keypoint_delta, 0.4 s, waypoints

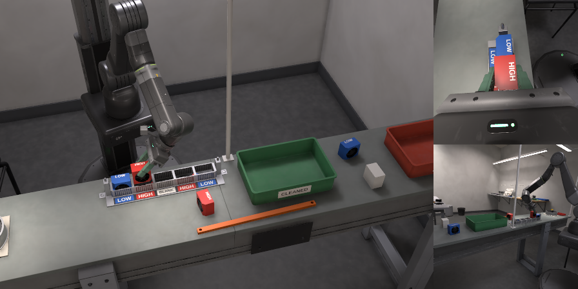R -269 1258 1188, -64 75 -17, -25 0 97, 39. Base. Camera 2097, 0 69 72, 100 1 0

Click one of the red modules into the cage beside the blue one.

R501524500498500508502500489
